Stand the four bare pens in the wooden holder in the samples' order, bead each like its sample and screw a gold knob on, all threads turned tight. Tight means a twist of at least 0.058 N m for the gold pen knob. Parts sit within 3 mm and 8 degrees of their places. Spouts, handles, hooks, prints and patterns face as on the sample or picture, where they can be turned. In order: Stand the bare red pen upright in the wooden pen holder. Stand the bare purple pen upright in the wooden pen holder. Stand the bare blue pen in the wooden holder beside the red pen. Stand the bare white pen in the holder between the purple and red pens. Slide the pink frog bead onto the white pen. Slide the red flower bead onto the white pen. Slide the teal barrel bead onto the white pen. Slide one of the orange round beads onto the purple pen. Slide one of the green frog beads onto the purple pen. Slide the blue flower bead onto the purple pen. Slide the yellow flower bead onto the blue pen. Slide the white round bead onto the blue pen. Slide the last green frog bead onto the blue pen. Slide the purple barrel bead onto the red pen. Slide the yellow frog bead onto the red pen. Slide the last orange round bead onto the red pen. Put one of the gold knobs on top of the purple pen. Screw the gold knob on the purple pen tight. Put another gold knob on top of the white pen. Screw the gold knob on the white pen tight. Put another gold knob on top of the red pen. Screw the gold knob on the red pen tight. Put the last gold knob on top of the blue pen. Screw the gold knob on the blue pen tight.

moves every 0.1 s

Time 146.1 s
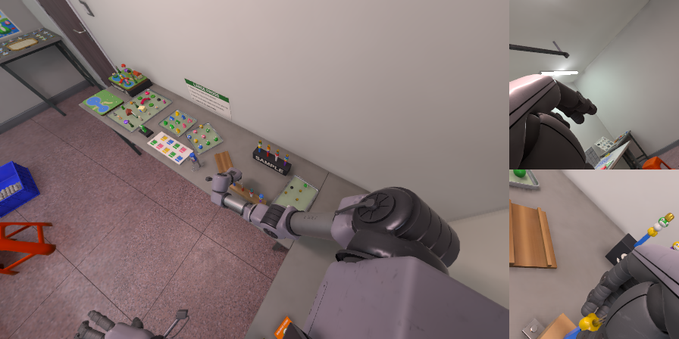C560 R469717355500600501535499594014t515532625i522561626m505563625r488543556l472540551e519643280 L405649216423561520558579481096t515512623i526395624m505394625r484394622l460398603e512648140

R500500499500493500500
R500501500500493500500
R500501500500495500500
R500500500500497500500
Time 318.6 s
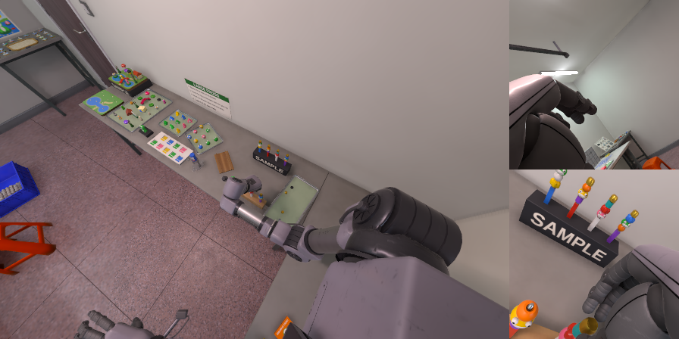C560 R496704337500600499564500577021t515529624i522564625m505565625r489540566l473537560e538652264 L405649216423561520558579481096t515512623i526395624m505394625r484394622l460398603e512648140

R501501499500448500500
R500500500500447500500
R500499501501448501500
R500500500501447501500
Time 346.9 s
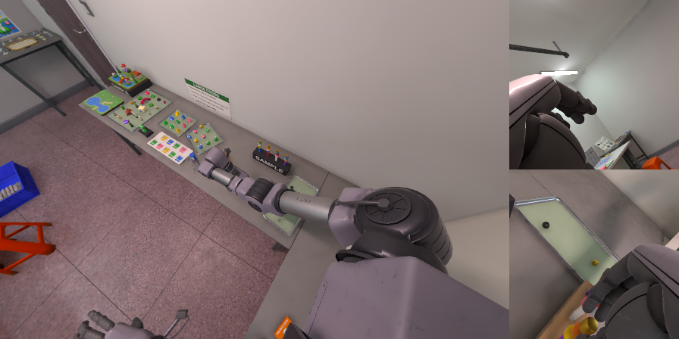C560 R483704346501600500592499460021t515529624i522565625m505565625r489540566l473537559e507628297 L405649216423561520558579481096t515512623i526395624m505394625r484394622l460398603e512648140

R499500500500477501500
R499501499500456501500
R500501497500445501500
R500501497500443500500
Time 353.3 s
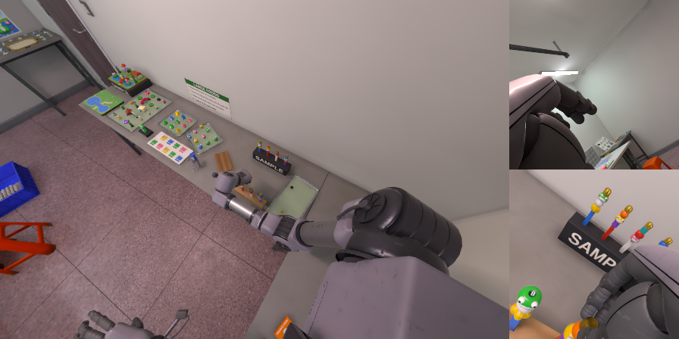C560 R483704346499600499566501575008t515535624i521557625m505558625r488543556l472540550e529649271 L405649216423561520558579481096t515512623i526395624m505394625r484394622l460398603e512648140

R500499500500557499500
R500500500500559499500
R500499501499559499500
R501499500499556499500
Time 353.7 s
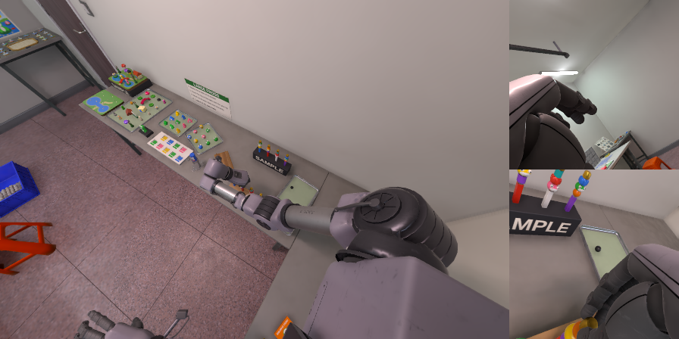C560 R483704346499600501600501502008t515535624i521557625m505558625r488543556l472540550e513638286 L405649216423561520558579481096t515512623i526395624m505394625r484394622l460398603e512648140

R502499499499548499500
R501499499499536499500t502510497i500494498m500496498
R501499500499521499500t501504499i500498499m500499499
R500499500499508500500t500499500i500501500m500501500
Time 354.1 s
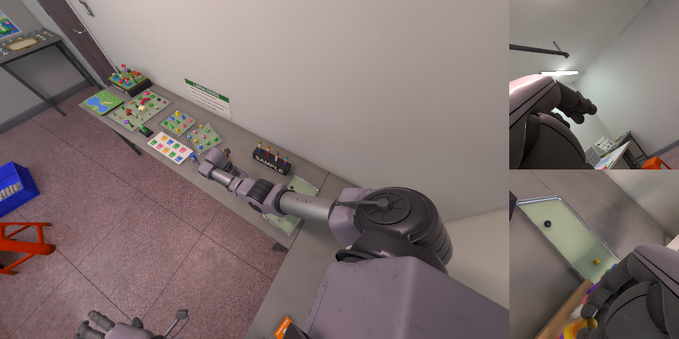C560 R483704346500600501591500459009t515534624i521558626m505558625r488543556l472540550e507629297 L405649216423561520558579481096t515512623i526395624m505394625r484394622l460398603e512648140

hold
Rt500499500m500501500
Ri500501500
Rt500497500i500503500m500503500
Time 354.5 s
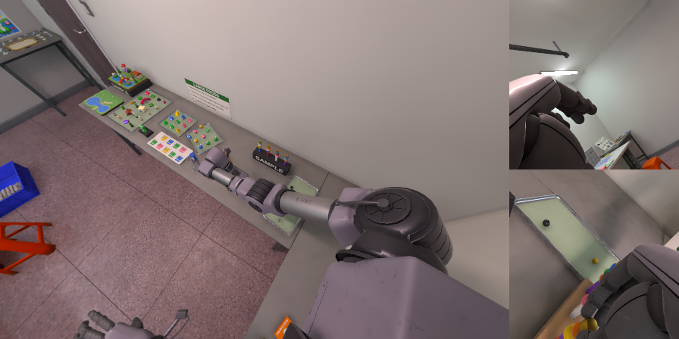C560 R483704346500600500591500459012t515532625i522560626m505560625r488543556l472540550e507629297 L405649216423561520558579481096t515512623i526395624m505394625r484394622l460398603e512648140

Rt500495500i501507500m500505500r500499503l500499503
Rt500496500i501505500r500499505l500499504
Rt500498500r500499505l500499504
Rr500499505l500499505
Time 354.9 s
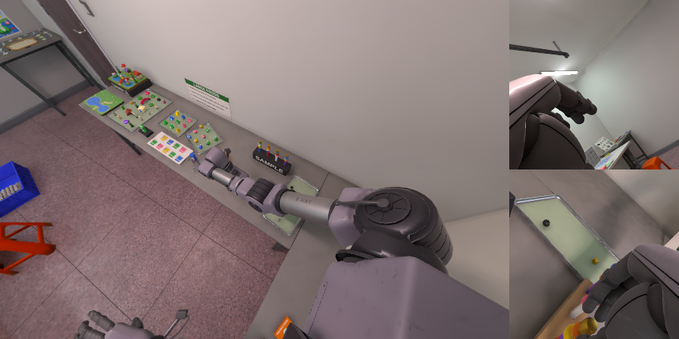C560 R483704346500600500591500459022t515528624i522565626m505565625r488542561l473539555e507629297 L405649216423561520558579481096t515512623i526395624m505394625r484394622l460398603e512648140

Rr500499505l500499504
Rr500499504l500499504
Rt500501500
Rr500499501
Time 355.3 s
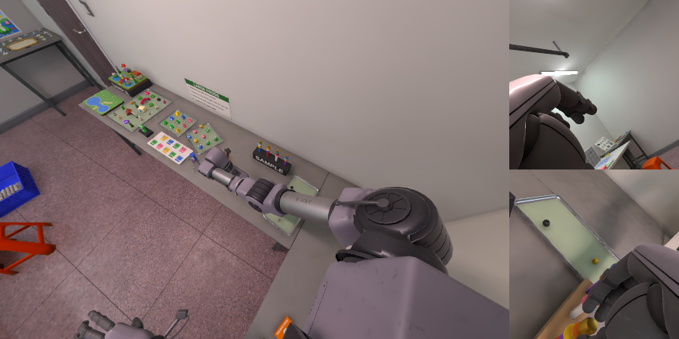C560 R483704346500600500591500459021t515529625i522565626m505565625r489541565l473538559e507629297 L405649216423561520558579481096t515512623i526395624m505394625r484394622l460398603e512648140

R500500500500496500500
R500501500500477500500
R499501500500456500500
R499501498500445500500
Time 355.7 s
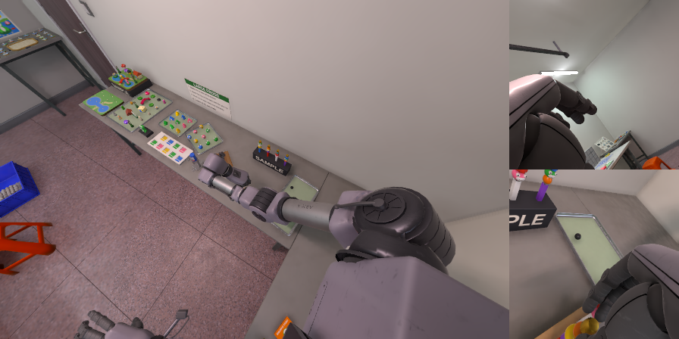C560 R483704346499600499600501500021t515529624i522565626m505565625r489540566l473538559e510634291 L405649216423561520558579481096t515512623i526395624m505394625r484394622l460398603e512648140

R499500498501443500500
R500500499501442500500
R500501498501441500500
R501501498501442500500
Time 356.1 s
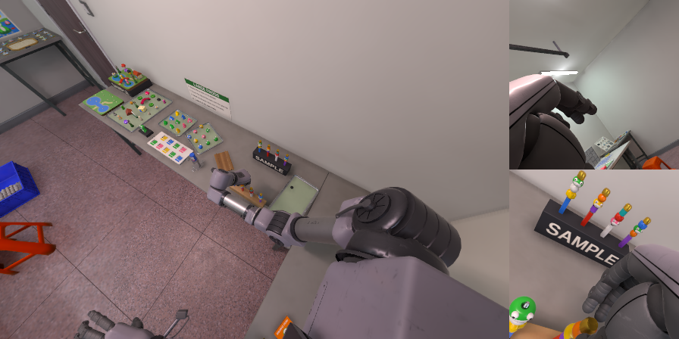C560 R483704345500600499568501573021t515529624i522565626m505565625r489540566l473538559e524647275 L405649216423561520558579481096t515512623i526395624m505394625r484394622l460398603e512648140

R500500499501442500500
R500500500501442500500
R501499500501442501500
R501499499501443501500
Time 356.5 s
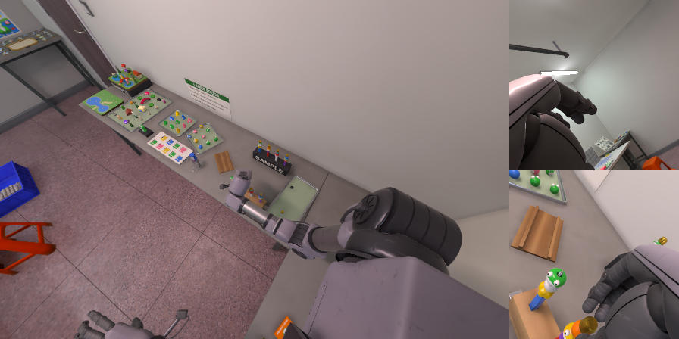C560 R483704345501600499493501600021t515529624i522565626m505565625r489540566l473538559e543653266 L405649216423561520558579481096t515512623i526395624m505394625r484394622l460398603e512648140

R501499500500443501500
R500500500500442501500
R501499501500442501500
R501499500500441501500
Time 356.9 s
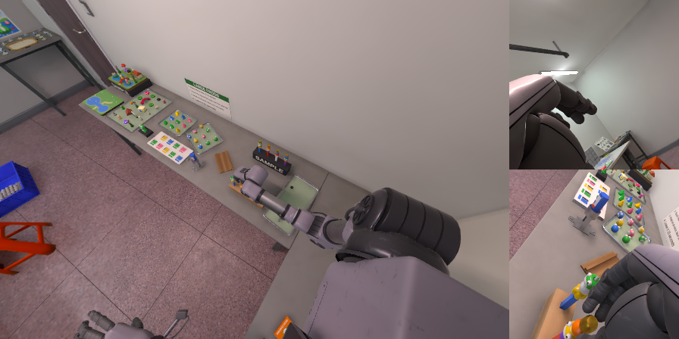C560 R483704345502600500422501562021t515529624i522565626m505565625r489540566l473538559e559653273 L405649216423561520558579481096t515512623i526395624m505394625r484394622l460398603e512648140

R500499501499442501500
R499499501499443501500
R500498501499443501500
R500498501499442501500
